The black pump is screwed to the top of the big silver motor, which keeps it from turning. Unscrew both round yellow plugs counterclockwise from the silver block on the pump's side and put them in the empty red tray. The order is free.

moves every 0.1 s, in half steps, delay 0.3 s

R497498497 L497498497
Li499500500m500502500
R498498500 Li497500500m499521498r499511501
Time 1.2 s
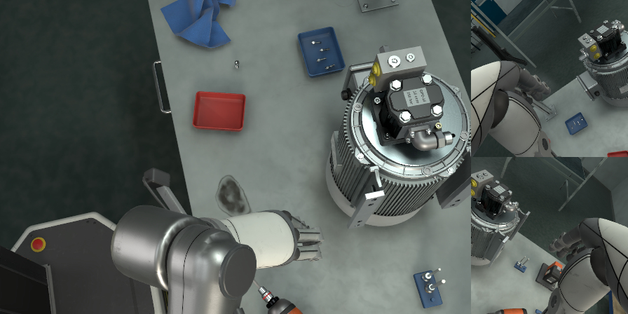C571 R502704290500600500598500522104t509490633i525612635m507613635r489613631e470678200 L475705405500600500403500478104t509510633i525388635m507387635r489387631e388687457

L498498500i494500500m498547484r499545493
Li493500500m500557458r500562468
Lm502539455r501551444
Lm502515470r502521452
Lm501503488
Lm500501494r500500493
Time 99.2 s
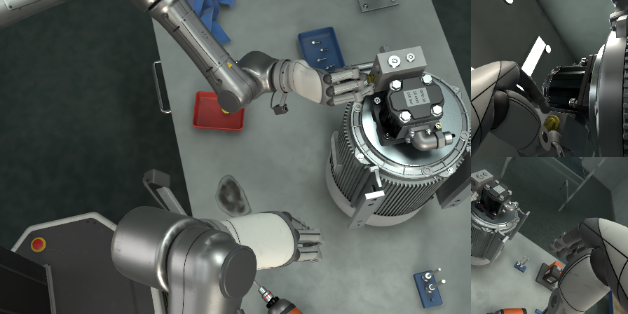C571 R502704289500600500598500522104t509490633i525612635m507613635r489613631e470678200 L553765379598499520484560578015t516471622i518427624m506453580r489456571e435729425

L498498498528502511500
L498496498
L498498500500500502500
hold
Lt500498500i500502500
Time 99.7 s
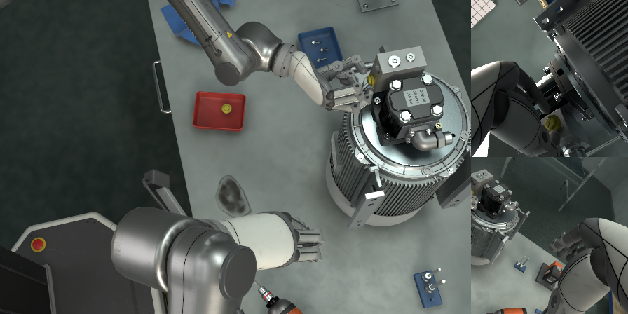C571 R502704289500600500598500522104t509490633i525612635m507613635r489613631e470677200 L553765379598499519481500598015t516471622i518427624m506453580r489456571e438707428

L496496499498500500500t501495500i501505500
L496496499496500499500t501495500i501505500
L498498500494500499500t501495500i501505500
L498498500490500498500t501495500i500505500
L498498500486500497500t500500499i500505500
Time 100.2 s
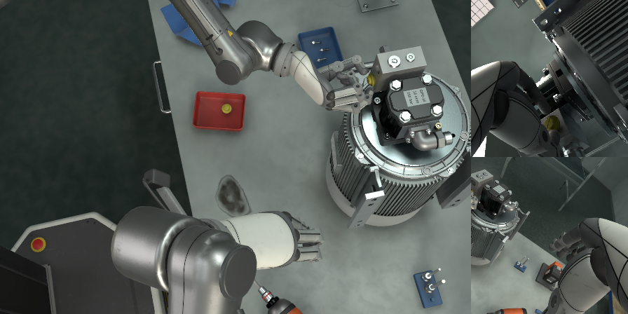C571 R502704289500600500598500522104t509490633i525612635m507613635r489613631e470677200 L553765379598500519481500598012t516469622i518429624m506453580r489456571e438707428

L498498500482500496500t500495498i500504498
L498498500471500493500t501493498i501505497m500500497r500500498
L498498500455500490500t501493498r500500497
L498498498430500484500t501492498m500500496r500500497e496588483
L498498498406500481500i501506497m500500497r500500497
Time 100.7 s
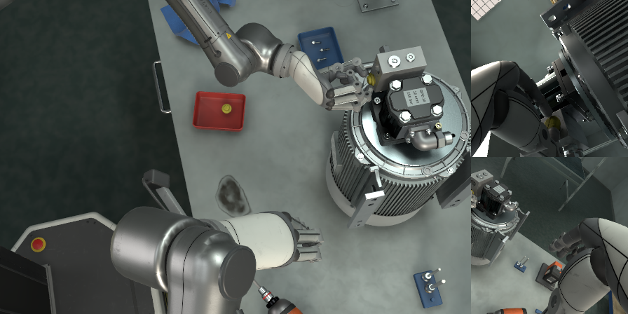C571 R502704289500600500598500522104t509490633i525612635m507613635r489613631e470677200 L553765379598500519481511598008t517467623i518433624m506453580r489456571e437711428

L498498498396500479500t501491497i501507497m500500497r500500497e501614451
L498496498395498476500t501490497i501508497m500500497r500499497
L498496498393498476500t501489497m500500497r500499497e509598424
L498496498393498476500t501488496i501509496m500499497
L498496498395498476500t501487496i501510496r500499498e513572415
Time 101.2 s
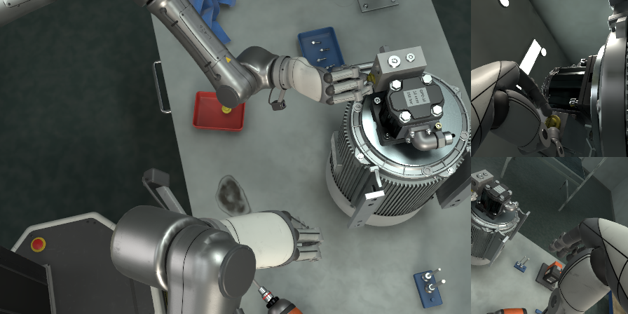C571 R502704290500600500598500522104t509490633i525612635m507613635r489613631e470678200 L553765379598501519486572568008t517467623i519433623m507453574r489456566e434733424

L498496498393498476500t501486496m500499498r500499498
L498496498393498476500t501486495i502511495m500499498r500499498e514544419
L498494500392498478500t501486495
L498494500394498478500t501486495m500500498
L498494500394498478500t501486495r500500499e508522444
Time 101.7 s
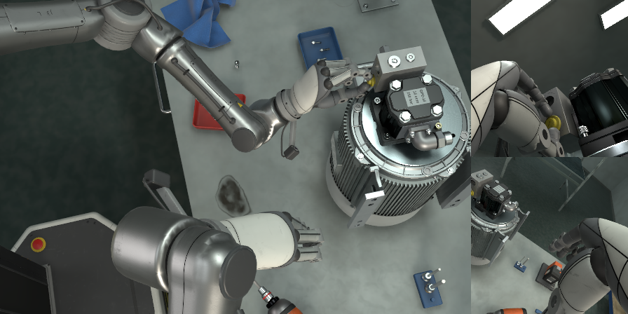C571 R502704289500600500598500522104t509490633i525612635m507613635r489613631e470677200 L553765379598500519504597477008t517467623i518433624m507452570r489454562e435753406

L498494500392500478500t501486495
L498494500392500478500t501486495e502514464
L498496502394500478500t501486495
L498496502394498478500t501486495e497514475
L498496502394498478500t501486495
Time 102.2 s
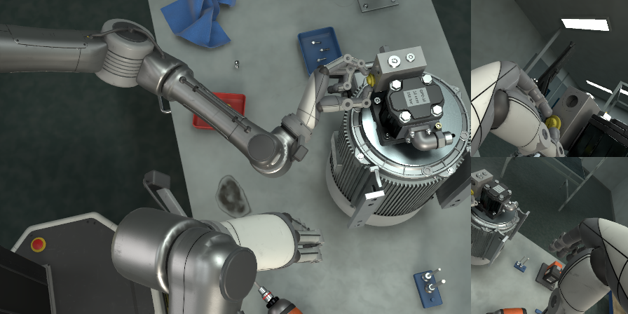C571 R502704289500600500598500522104t509490633i525612635m507613635r489613631e470678200 L553765379598500519518533407008t517467623i518433624m507452568r489454560e436762392

L498496502398500479500t501486495e489516483
L498496502420500482500t501486496
L497496503445500488500t501487496
L498496502471502493500t501487496
Lt501487496
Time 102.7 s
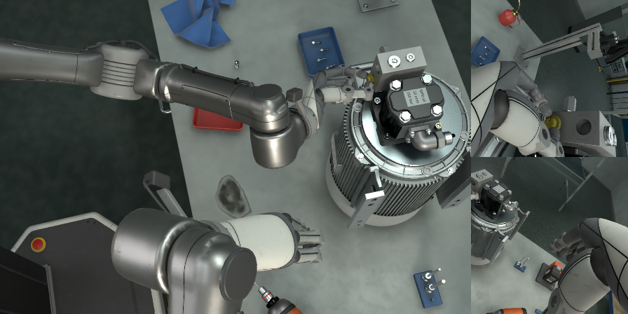C571 R502704289500600501598500522104t509490633i525612635m507613635r489613631e470677200 L553765379598501520516439423008t517466622i518432624m507452568r489454560e433767387

Lt501487496
Lt500487495
Lt501491496i502510496
L497498503502500500500t500497499i500503499
L497498503504500501500t500501500i500499500
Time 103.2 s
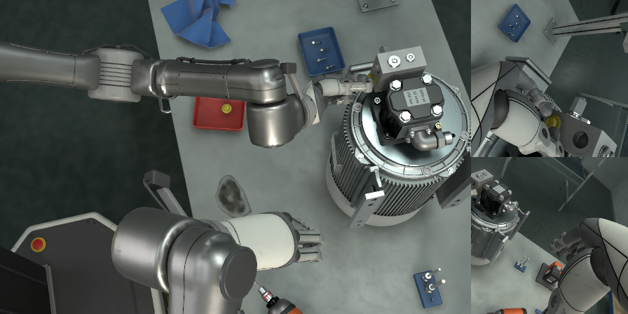C571 R502704289500600500598500522104t509490633i525612635m507613635r489613631e470677200 L553765379598500519511420441008t517466623i518432624m507452568r489454560e432769385

L497498503508500502500
L498498502510500502500t500501500
L496498501514500503500t500502500i500498500m500500501r500500501
L496498501522500503500t499505500i499495500m500501506r500502505e509490506
L498498502538500506500i499496500m500502508r500501506
L498498500551500510500i500498500m500501508r500501506
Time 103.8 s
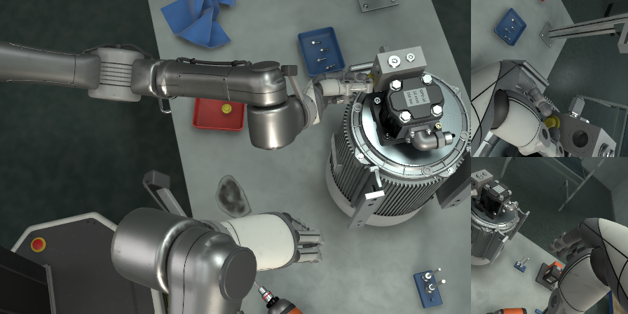C571 R502704289500600500598500522104t509490633i525612635m507613635r489613631e470677200 L553764379598500519512423437009t517467623i518431624m507452568r489454560e432768386

L496496499571500514500m500500506r500501506
L496498501588500518500e518478510
L498496502596500518500m500500502
L498496502598500518500r500500501e517476514
L498498502598498518500m500500501
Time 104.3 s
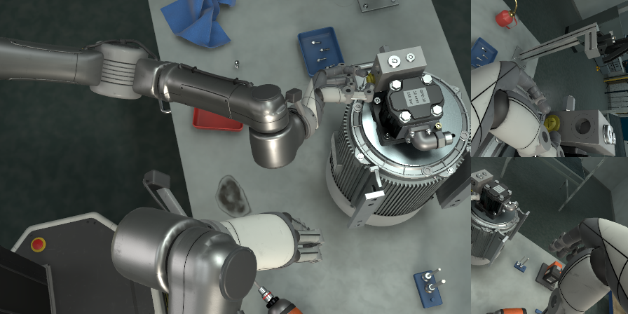C571 R502704289500600500598500522104t509490633i525612635m507613635r489613631e470677200 L553764379598500519517455412015t516471623i518427624m507453578r489456568e434766388

L498498502598500518500e510478521
L496500499598500520500
L496498501596500520500e504476536
L496500501596500518500
L498498502598502518500
